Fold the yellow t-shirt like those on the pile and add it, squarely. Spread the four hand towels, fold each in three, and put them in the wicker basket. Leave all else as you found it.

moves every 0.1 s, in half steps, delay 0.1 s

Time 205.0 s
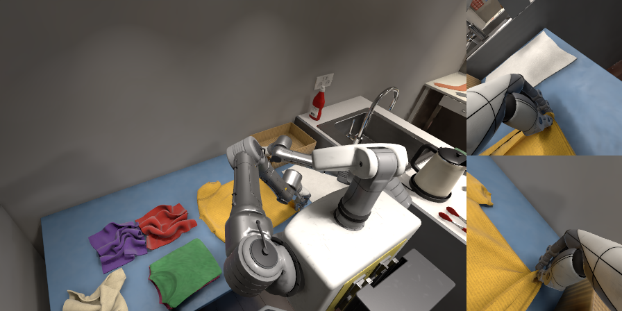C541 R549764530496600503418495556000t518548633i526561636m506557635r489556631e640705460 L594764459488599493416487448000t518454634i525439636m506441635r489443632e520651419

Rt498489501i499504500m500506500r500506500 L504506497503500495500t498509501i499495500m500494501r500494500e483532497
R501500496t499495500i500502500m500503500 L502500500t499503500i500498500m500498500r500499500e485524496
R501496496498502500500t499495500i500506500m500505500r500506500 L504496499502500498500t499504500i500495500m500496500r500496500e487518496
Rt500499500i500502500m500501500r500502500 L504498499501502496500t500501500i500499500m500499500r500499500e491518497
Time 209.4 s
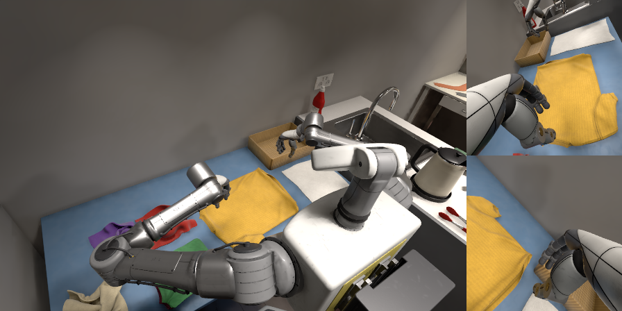C541 R578720508506600494428509569035t514525634i525577635m507577635r489577631e674682457 L499718425502599489458491410038t514476634i525422636m507422636r489422631e433684340

L451496447492498513500e493494455
L478498475
hold
hold
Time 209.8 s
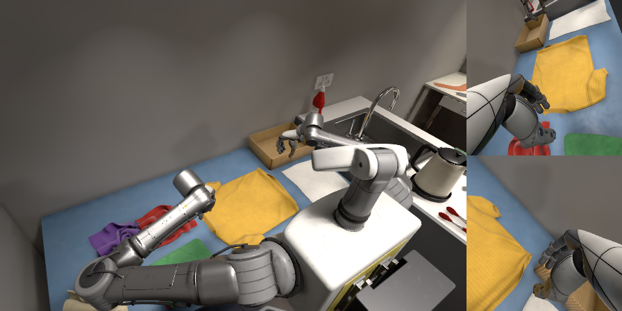C541 R578720508506600494428509569035t514525634i525577635m507577635r489577631e674682457 L487718413493599485461484409038t514476634i525422636m507422636r489422631e431683328

L502498498
hold
R502498488 L508502497500496500500
R506500477500502502500 L516506499500490500500
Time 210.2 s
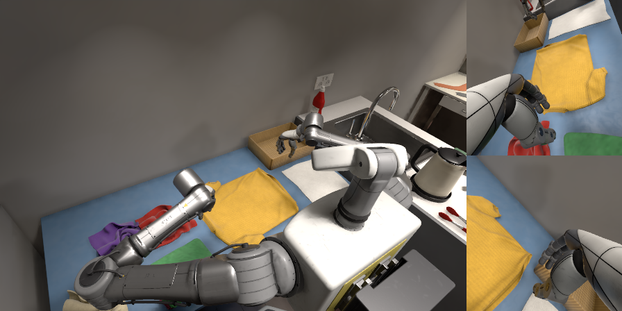C541 R578720508506600494428509569035t514525634i525577635m507577635r489577631e674682457 L487718413493599484461483409038t514476634i525422636m507422636r489422631e431684328

R510506462502506502500t500499500 L531514501502482500500
R514510447502508502500 L543520503504474499500e533566527
R515514443502508502500 L551524504504472499500e583644536
R514516447502508502500 L547526503504474499500e635696535
